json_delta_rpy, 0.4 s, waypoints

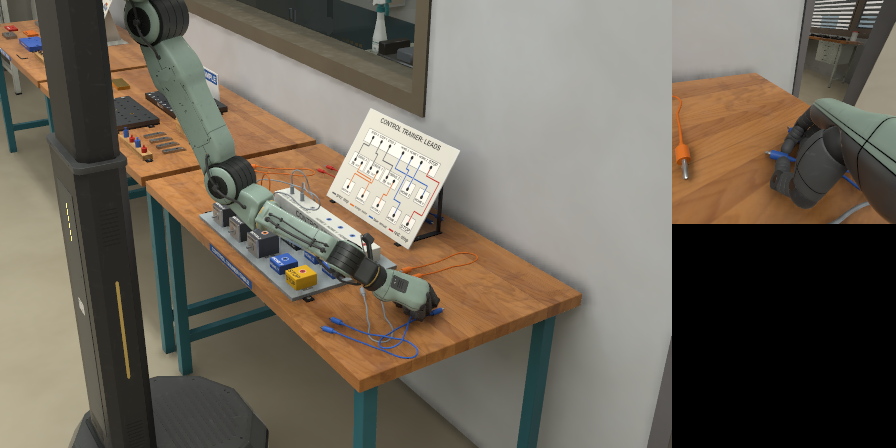R 508 -480 -1, 45 24 -86, 59 -80 9, 0, tips 24 41 128, 25 67 131, 8 52 81, -13 49 73. Base. Camera -572 -1848 1078, 47 76 -44, 85 -52 1

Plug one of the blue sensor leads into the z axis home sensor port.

{"arm": {"rotation": {"roll": 0.0, "pitch": 0.0, "yaw": 0.1}, "thumb": {"thumb_x": 0.0, "thumb_y": 11.0, "thumb_z": -5.0}, "index": {"index_x": 2.0, "index_y": -11.1, "index_z": -6.1}, "middle": {"middle_x": 0.0, "middle_y": 1.0, "middle_z": -3.0}, "ring": {"ring_x": 0.0, "ring_y": 1.6, "ring_z": -2.9}}, "base": {"forward": 0.6, "left": 0.0, "turn_left": 0.0}}
